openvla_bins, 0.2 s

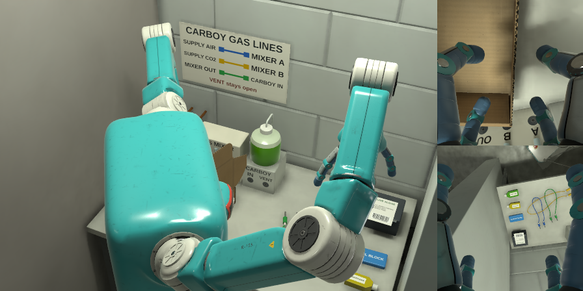R 259 58 1062, 1 78 63, -17 -62 77, 126, tips 0 -73 123, 72 0 123, 0 72 123, -72 0 123. L -131 112 1940, 1 78 62, -100 4 -4, 70, tips 0 42 124, 41 0 123, 0 -41 123, -41 0 123. Base. Camera 1426, -2 -78 -63

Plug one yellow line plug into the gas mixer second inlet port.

128 128 128 128 128 128 255 128 128 128 128 128 128 128 128 128 128 128 128 128 138 139 128 129 129 142 128 128 128 128 128 128 128 128 128 128 128 128 128 128 128
